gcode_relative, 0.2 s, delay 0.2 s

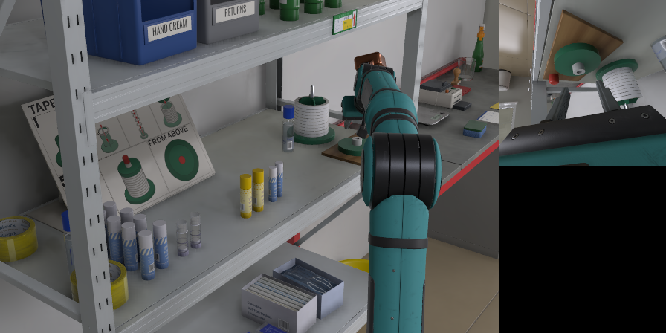R 384 -874 87, 32 -64 -70, 90 44 0, 50. Base. Camera -65 787 715, 38 -83 -40, -91 -41 0

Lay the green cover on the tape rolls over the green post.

G91 G1 X-0.2 Y-0.2 Z0.4
